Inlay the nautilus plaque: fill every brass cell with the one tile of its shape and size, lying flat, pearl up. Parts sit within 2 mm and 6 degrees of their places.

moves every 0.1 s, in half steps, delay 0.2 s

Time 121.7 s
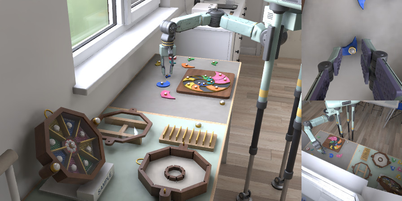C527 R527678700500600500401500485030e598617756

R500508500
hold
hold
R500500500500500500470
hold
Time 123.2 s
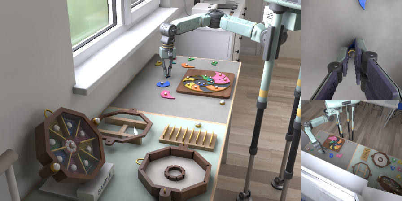C527 R527680700500600500401500485009e598618756

R505444496500496500500
R514436491500486500500
R536444474500462500500
R558462458502440499500
R568480450502430499500
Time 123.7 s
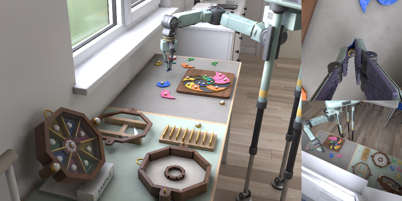C527 R530667697500600500404500472009e599611756

R568488450499428498500
R568494450499428498500
R568496450499428498500
R569498448499426498500
R570500450499428498500
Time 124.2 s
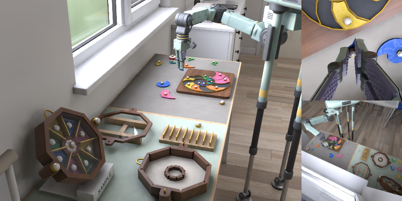C527 R549663684499600500442500419009e600610757

R568504450499428498500
R568506450499428498500
R569508448499428498500
R566512451499430498500
R560518457500438500500
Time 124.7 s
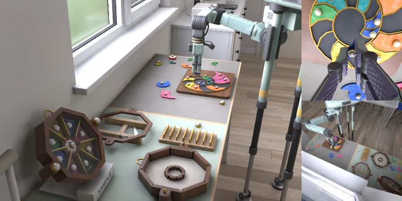C527 R567664670500600500505500400009e597613754

R550522465500448500500
R532522477499466498500
R520522485499480498500e491520490
R508514493500490500500e494516496
R501506497500496500500
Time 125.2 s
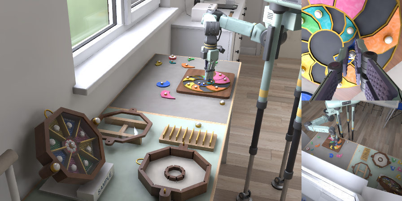C527 R579670661500600500545500411009e594617750

R500500500
hold
hold
R500506500500502500500
R500514500
R501518502
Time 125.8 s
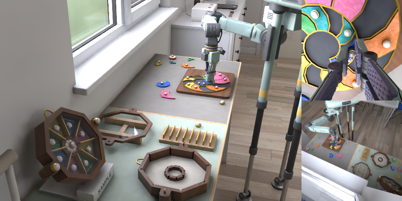C527 R579670661500600500546500411009e593618750

R500518500
R500514500
R502512499
R500510500
R500508500
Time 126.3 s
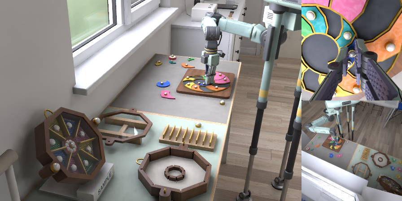C527 R579674662500600500545500411009e593620750

R500506500
R500502500
hold
hold
R500502500500500500510
R500502500500500500507
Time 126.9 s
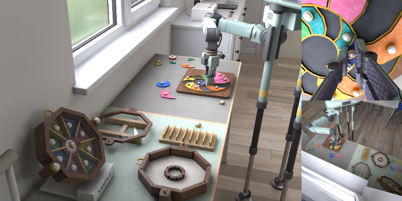C527 R579676661500600500545500411009e593621750

hold
hold
hold
hold
R500484500
R497468505500504500514
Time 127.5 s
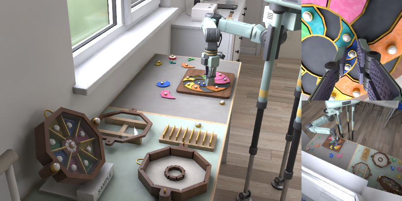C527 R579676661500600500545500411016e593621750

R488458523500516500500
R478460547500532500500
R465470574500552500500
R456480597500566500500
R454490603500572500500
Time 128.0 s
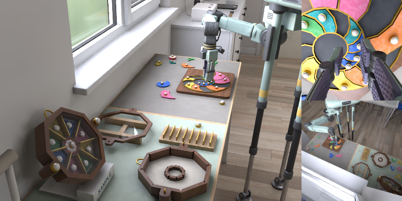C527 R575667668500600500530500404030e599616757

R453496606500574500500
R453498606502574499500
R451498609502572499500
R453500606502572499500
R453502606502574499500
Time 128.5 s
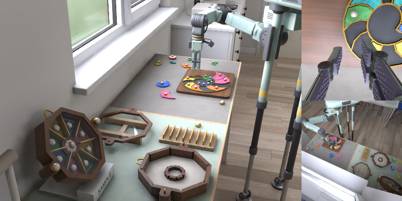C527 R563665696500600500464500407030e615614772

R452500604501572502500
R452500604501570502500
R453502606503572501500e521504514
R452504604502572499500e513504508
R451510602500572500500
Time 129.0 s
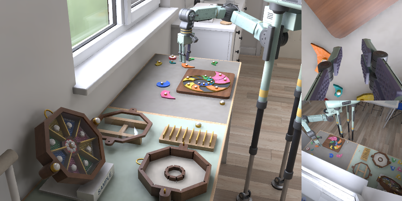C527 R551665725500600499414500450030e624614778

R453518602503572501500
R461528586503560501500
R469532565503544501500
R480532542501530502500
R490528520501514502500
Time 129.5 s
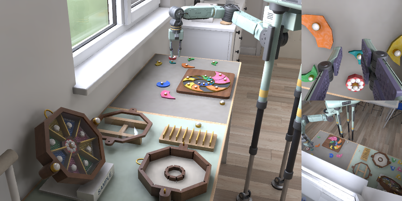C527 R539671752501600500401501512030e624616778

R496516506501504502500
hold
R499502498
hold
R500502500
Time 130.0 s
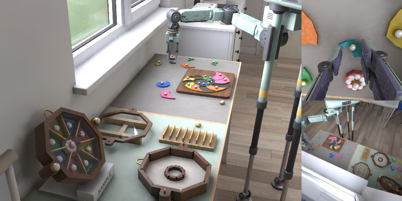C527 R537675755500600500402500519030e624618779

R499510498
R499518498
R499522498
R499520498
R500514500
R498506501
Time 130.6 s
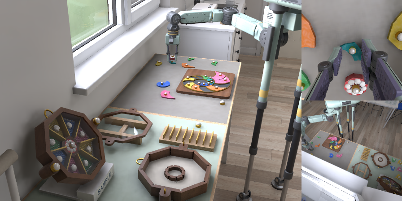C527 R537679754500600500402500519030e624620779

R498502501
hold
R500500500500502500470
hold
hold
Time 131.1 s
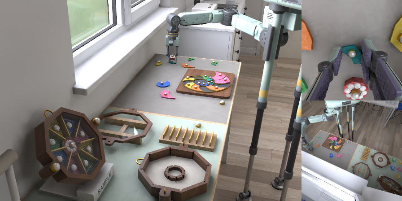C527 R537680754500600500402500519030e624620779

hold
hold
hold
hold
hold
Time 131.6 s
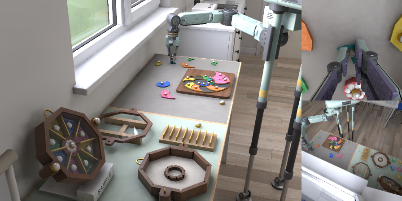C527 R537680754500600500402500520010e624620779

hold
hold
R500484500
R502466499
R503446497500496500500
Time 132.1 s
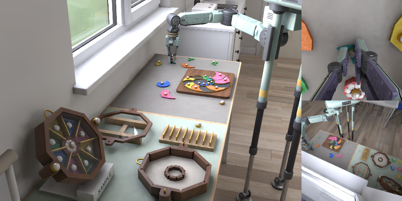C527 R537680754500600500402500520009e624620779

R508434487500492500500
R526442456500474500500
R545460424501456497500
R557476410501448497500
R559486405499446498500
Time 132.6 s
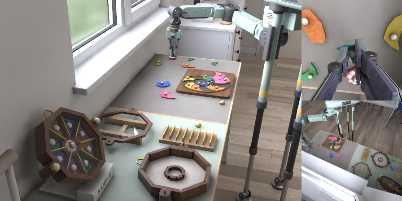C527 R541666748499600500400499506009e626612779

R561496402497444499500
R560500400497442499500
R560500400499442498500
R561502402499442498500
R562502400499440498500
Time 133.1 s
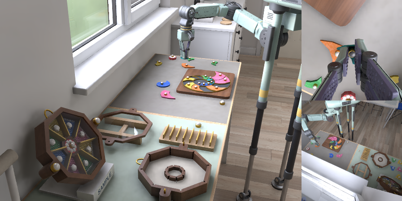C527 R558663720500600501412500452009e626611778

R560502400497442499500e465512482
R559500403497444499500
R560502400499442498500
R559508403499444498500
R556514408497446499500
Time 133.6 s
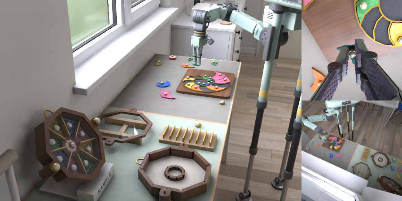C527 R574663693500600501450501414009e616612772

R550520421497454499500
R538522437500464500500
R526524456500474500500
R513524477498486501500
R507516489497494499500
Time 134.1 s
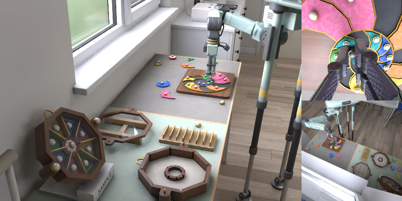C527 R585668675500600501484501401009e604614762

hold
hold
hold
hold
R499508503500502500500
R499514503
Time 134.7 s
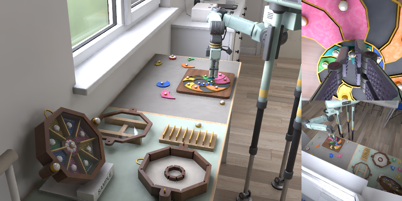C527 R586670673500600500489500401009e603615762

R500518500500502500500
R500518500
R500516500
R500512500
R500510500
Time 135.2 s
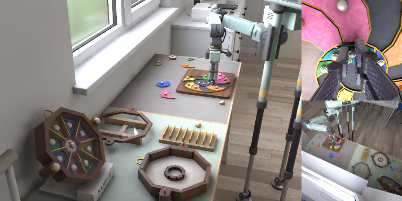C527 R586674673500600500487500401009e603617762

R500510500
hold
hold
R500502500500500500510
R500502500500500500507
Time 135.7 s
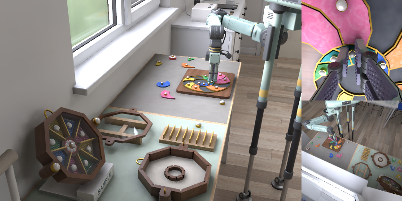C527 R586676673501600500487500401009e603618762

hold
hold
hold
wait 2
R500486500
R499470504500502500514
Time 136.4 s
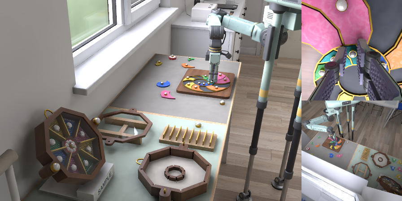C527 R586676673500600500487500401016e603618762

R495458523500508500500
R490460545500514500500
R482468575500524500500
R478478600500534500500
R477488611500536500500
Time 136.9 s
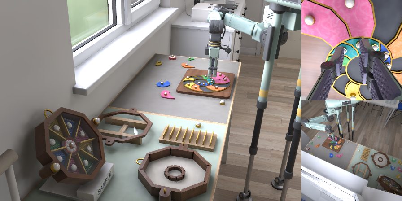C527 R585668680500600500480500402030e611614769

R477494611502536499500e581516555
R479500608502536499500e578514546
R477502609502538499500e576508538
R476500613502538499500
R477500609502536499500
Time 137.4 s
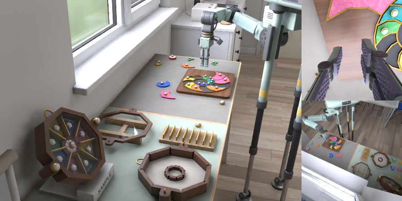C527 R579665709500600499448500414030e633617783

R477500609503536501500
R477500609503536501500
R477502609500536500500
R475504611500538500500
R477512611503538501500
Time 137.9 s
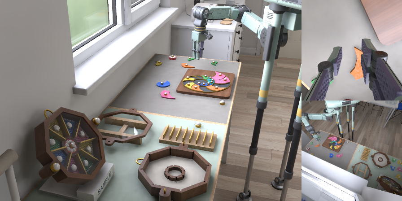C527 R573665739500600500423500437030e648618788

R477518604503534501500
R481528588503530501500
R484532568500524500500
R490532541500514500500
R495528523503506501500
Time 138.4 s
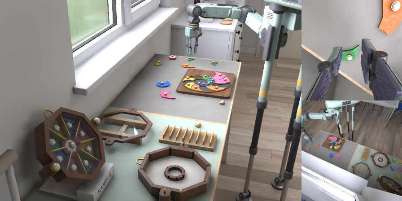C527 R567671767501600499406500465030e654621789

R496516508503502501500
R498506501
hold
hold
R499510498
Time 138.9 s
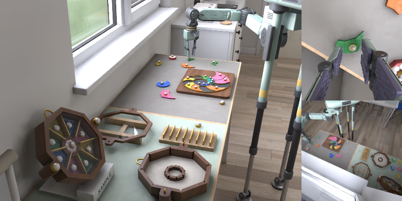C527 R566675770500600500405500468030e654622789

R499518498
R499522498
R499518498
R500514500
R500508500
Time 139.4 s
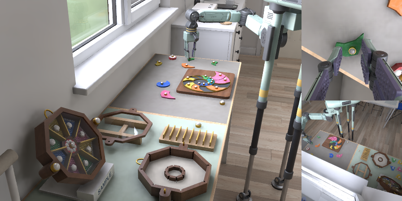C527 R566678769500600500405500468030e654624789

hold
hold
R500500500500500500470
hold
hold
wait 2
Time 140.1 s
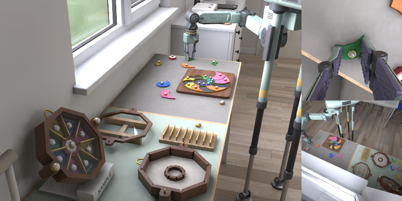C527 R566680769500600500405500468030e654625789

hold
hold
hold
hold
hold
